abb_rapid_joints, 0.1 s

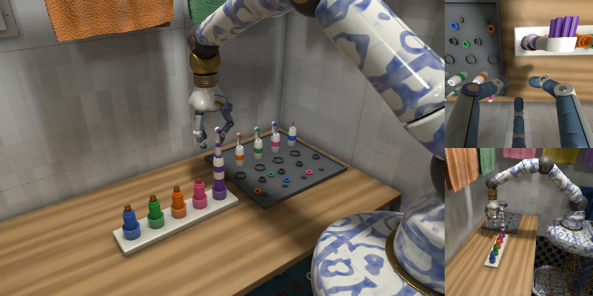R joints -13 45 -8 75 6 61 -56, 614 73 150, -1 0 -100, 51 86 -1, 40, tips 0 -28 147, 25 14 147, -24 14 147. Torso joints 578. Base. Camera -53 477 567, 72 -48 -50, -56 -83 -2
MoveAbsJ [-12.6,45.1,-8.3,75.2,6.5,60.8,-55.9], vmax, fine, tool0;
g_MoveTo 39.8;
Set_thumb [0.0,-27.7,146.5];
Set_index [24.6,14.2,146.6];
Set_middle [-24.0,13.6,146.6];
Set_torso [578.0];
Set_base [0.0,0.0,0.0];

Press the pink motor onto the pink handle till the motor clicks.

MoveAbsJ [-7.2,44.2,-8.3,76.6,6.2,60.4,-61.1], vmax, fine, tool0;
g_MoveTo 39.7;
Set_thumb [0.0,-27.5,146.5];
Set_index [24.6,14.4,146.5];
Set_middle [-24.1,13.6,146.6];
Set_base [-0.1,0.0,0.0];
